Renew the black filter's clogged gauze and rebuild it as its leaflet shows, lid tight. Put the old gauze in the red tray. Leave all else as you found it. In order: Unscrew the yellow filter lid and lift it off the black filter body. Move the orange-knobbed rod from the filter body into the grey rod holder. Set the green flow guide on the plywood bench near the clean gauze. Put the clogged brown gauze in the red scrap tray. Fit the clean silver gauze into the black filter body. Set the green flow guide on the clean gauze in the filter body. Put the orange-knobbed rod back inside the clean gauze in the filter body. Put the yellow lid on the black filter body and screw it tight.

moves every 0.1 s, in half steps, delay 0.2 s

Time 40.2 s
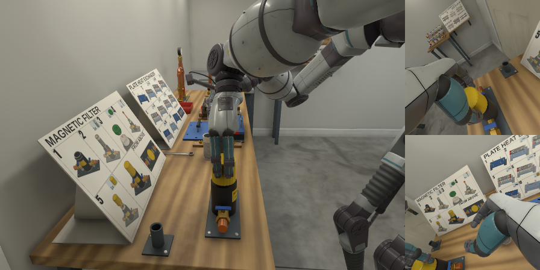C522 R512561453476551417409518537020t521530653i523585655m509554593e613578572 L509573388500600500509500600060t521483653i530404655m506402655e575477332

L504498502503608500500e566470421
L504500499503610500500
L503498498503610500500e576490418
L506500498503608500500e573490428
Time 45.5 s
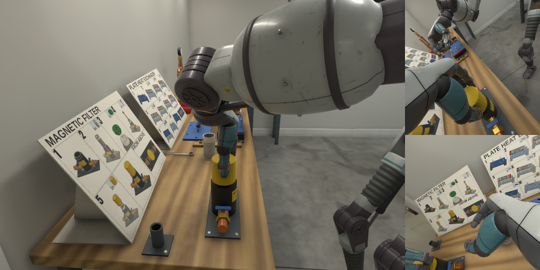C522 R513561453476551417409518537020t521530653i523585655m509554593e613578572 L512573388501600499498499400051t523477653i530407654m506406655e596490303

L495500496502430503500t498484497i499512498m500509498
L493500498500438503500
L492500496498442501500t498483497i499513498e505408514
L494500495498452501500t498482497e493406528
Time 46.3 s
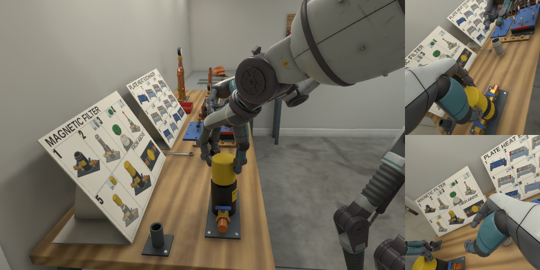C522 R513561453476551417409518537020t521530653i523585655m509554593e613578572 L512573389500600501574500432050t523478653i530408655m506407655e602459306

L495500494497468500500t497484497m501507498e501494502
L495502494498462501500t497485497i500510498e512546469
L495502494498446501500e516594448
Re500500500 L494500492498432501500m500507499e513616450
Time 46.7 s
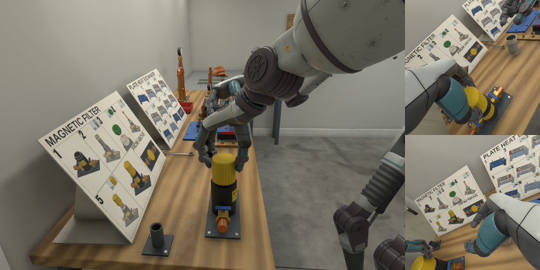C522 R512561453476551417409518537020t521530653i523585655m509554593e613578572 L512573389501600500586499449050t522478653i530408655m506407655e600454309

L494500492498420501500t498483497e495596476
L492500493497408502500e468550514
L492500493496398501500e445522544
L492500493496392501500e429512566
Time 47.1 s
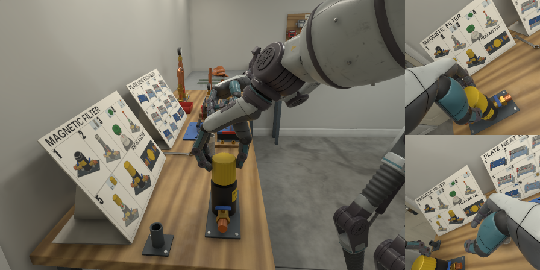C522 R512561453476551417409518537020t521530653i523585655m509554593e613578572 L511573389501600501600499496050t522478653i531408654m506407655e602473301

L494500492497390500500e425510576
L495500494497388500500e426514581
L497500492496388498500e427508590
L498500494495388496500e435512586
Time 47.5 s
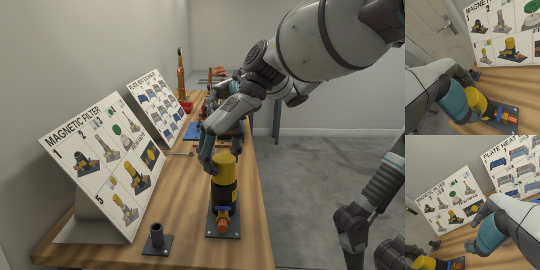C522 R512561453476551417409518537020t521530653i523585655m509554593e613578572 L510573389500600502575499566050t521479653i531409654m506408655e589477312

L499498496495394496500
L499498496496412498500t501483498i499507499e460506563
L500500497497436500500e471486552
L502498499497466500500
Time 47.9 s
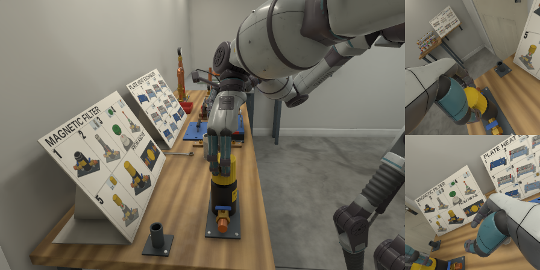C522 R512561453476551417409518537020t521530653i523585655m509554593e613578571 L509573388500600501507499600050t519479653i531410654m506407655e577481328

L500498500499490498500
L500500500t502485498i499507499
hold
Lt501490499i499504499m500504499
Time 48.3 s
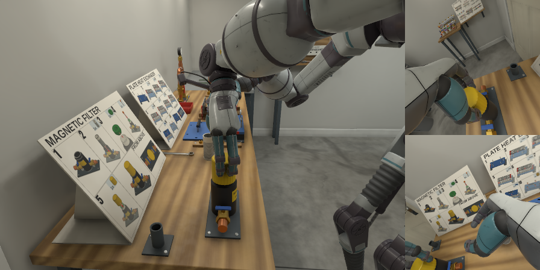C522 R512561453476551417409518537020t521530653i523585655m509554593e613578572 L509572388500600500485500599050t519479653i531409654m506407655e573479334

L500500500500498500500t500498500i500501500m500501500
Lt500501500i501500500m500499500
Li500499500
L500500500500504500500t500501500i500499500m500499500
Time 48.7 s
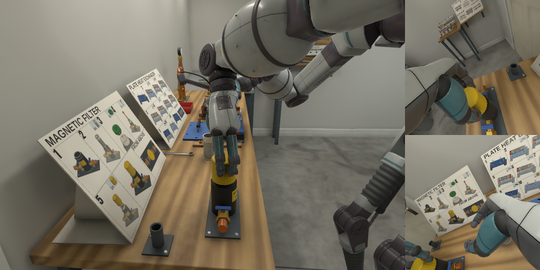C522 R512561453476551417409518537020t521530653i523585655m509554593e613578572 L509572388500600500485500599053t519480653i531408655m506406655e573480334

L501500502500510500500i500499500m500499500
L501500502500518500500t500503500i500496500m500496500
L500500500500536500500t501507500i500492500m500493500
L500500500500560500500t502508500i499490500m500493500e520476473
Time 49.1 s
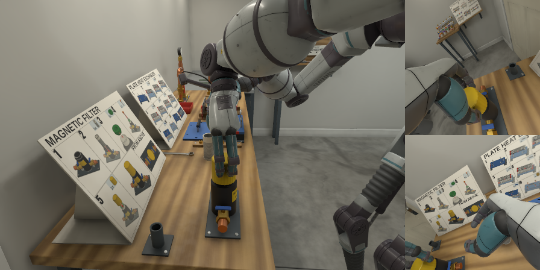C522 R512561453476551417409518537020t521530653i523585655m509554593e613578572 L510572388500600500490500599055t519481653i531407655m506405655e573479334

L503500500500584500500t502504500i499494500m500496499e534466455
L504500502501600502500t501500500e547460440
L503498500501608502500
L504498499503610500500e567478420
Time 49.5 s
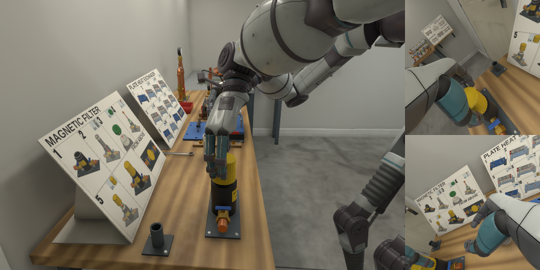C522 R512561453476551417409518537020t521530653i523585655m509554593e613578572 L509573388501600499536500593070t521488653i530397655m505398655e577475328

L504500499503610500500
L504500499503608500500e578488417
L504500499503606500500e573490428
L504498499504602502500e562486446
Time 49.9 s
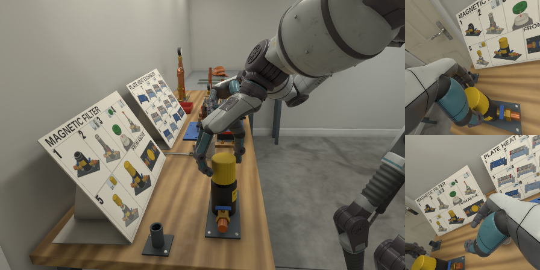C522 R512561453476551417409518537020t521530653i523585655m509554593e613578572 L510572388501600499592500540069t521487653i530397655m506397654e590470313

L503498498504584502500
L500498497504568499500
L502502499503560498500e507448512
L499500498503556500500e496430531
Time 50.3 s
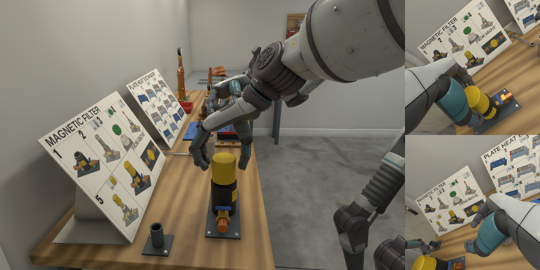C522 R512561453476551417409518537020t521530653i523585655m509554593e613578572 L511572388500600499597500475069t521487653i530397655m506397654e601466303

L499496498503546500500e494454525
L499498498502538499500e500506497
L498498497502536499500e512552469
L499504496502536499500e515586456
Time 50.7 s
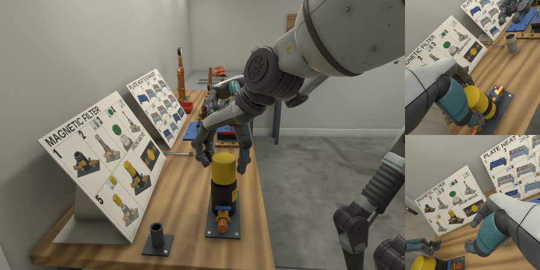C522 R512561453476551417409518537020t521530653i523585655m509554593e613578572 L511572389500600499581500442069t521487653i530397655m505397654e601456307

L500502497503536500500e518596457
L500500497500542500500
L502496499500552500500
L503504500502558499500
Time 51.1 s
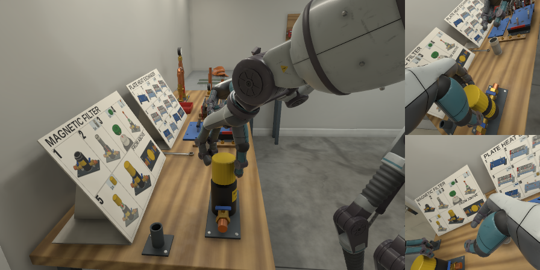C522 R512561453476551417409518537020t521530653i523585655m509554593e612578572 L512572388500600500563500423069t521487653i530397655m505397654e604471300

L499502498502562499500
L498502497500572500500e467560522
L500502497500586500500
L499502498500598500500e435538556
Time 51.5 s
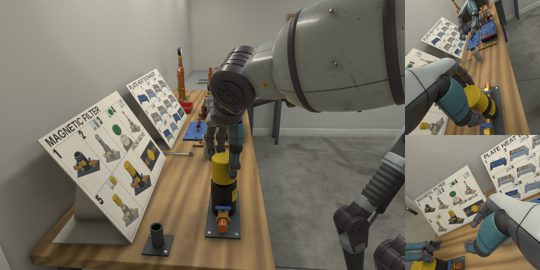C522 R512561453476551417409518537020t521530653i523585655m509554593e613578572 L512572387500600500519500402069t521487653i530397655m506397654e601490299

L497502500499604498500
L497500500497608500500e418512587
L497500500497610500500
L497500500496610498500e425482596
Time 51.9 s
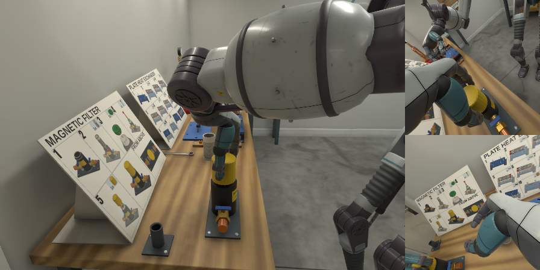C522 R512561453476551417409518537020t521530653i523585655m509554593e612578572 L512572387499600501458501409069t521487653i530397655m505397654e592496307

L497506500494610499500e431474594
L494498499494598499500
L497496500494580499500e464480559
L499502498496552501500
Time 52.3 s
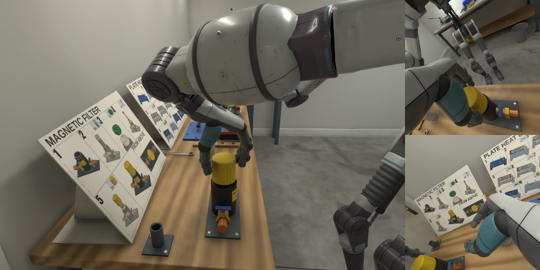C522 R512561453476551417409518537020t521530653i523585655m509554593e613578571 L511572387500600503406501466069t521487653i530397655m506397654e578495325

L498498497494524502500
hold
hold
Lt500499500
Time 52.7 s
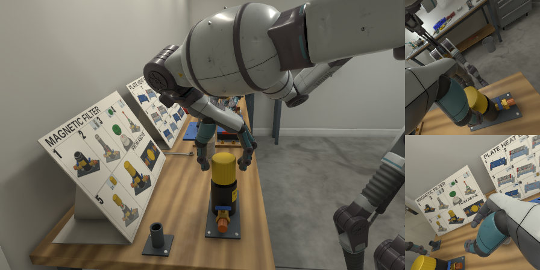C522 R512561453476551417409518537020t521530653i523585655m509554593e613578572 L511572386500600501400500496069t521487653i530397655m505397654e573493332

Lt500496500i500504500m500504500
Lt500492500i500507500m500507500
Lt500490500i500510500m500510500
Lt500496500i500503500m500501500
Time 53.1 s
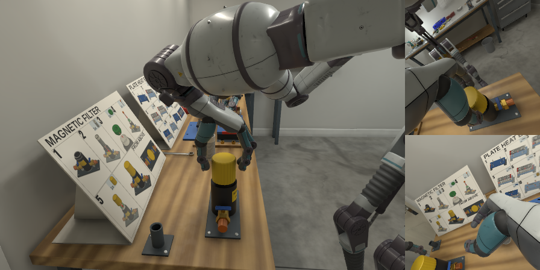C522 R512561453476551417409518537020t521530653i523585655m509554593e613578572 L511572386500600500400500496062t521483653i530401655m506401654e573493333

Lt501485498i500510499m500504499
Lt502471493i500517496m501509497
Lt503463490i500523495m501513497
Lt503466491i499521495m501511497
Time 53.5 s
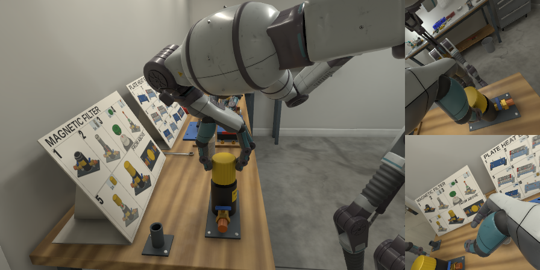C522 R512561453476551417409518537020t521530653i523585655m509554593e613578572 L511572386500600500400500496052t521478653i530407655m505404654e573492333

L501500502500484500500i499522495m500514497
L503500500500460500500t502470493i499520496m500512498
L503500500501432502500t501474494i499517497m500511498e525510456
L503500500501408502500t501477495i499515497m501510498e540504437
L501500502503394500500t501481497i499512498m501508499
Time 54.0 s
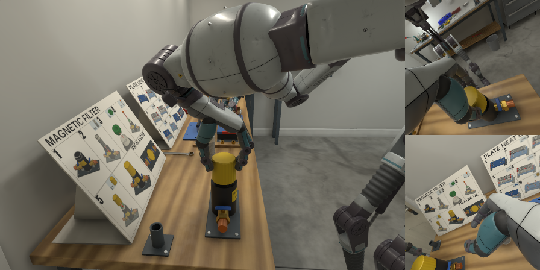C522 R512561453476551417409518537020t521530653i523585655m509554593e613578572 L511572386500600499401500483049t522476653i531408654m505405654e574494331

L500500503503388500500t500484497i499511498m501507499e565502414
L500500503501388502500t500486498i499510499
L497500502501388502500e578484414
L496500501501392502500e577474422
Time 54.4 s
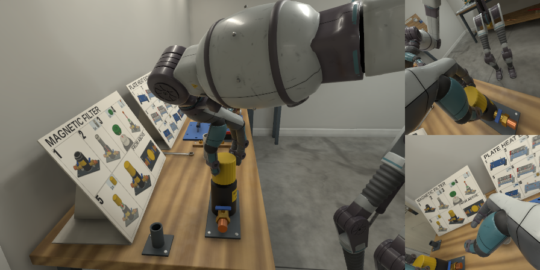C522 R513561453476551417409518537020t521530653i523585655m509554593e613578572 L512572387500600499436500423050t522476653i531407654m506405654e584495316

L496500501502398503500i499511498e569462436
L494502499502406503500e557452452
L493500498502422503500
L493500498500434503500t497486497i499510498e524432489
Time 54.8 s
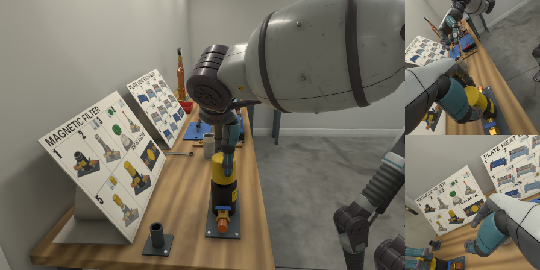C522 R513561453476551417409518537020t521530653i523585655m509554593e613578572 L513572388501600499507499400051t524477654i531407655m506405654e598489302

L492502499500438503500e509412508
L492502496500446503500
L494500495500456503500t497482497i498510499
L494502495498462501500t497480496i498512498m500507498e487412540
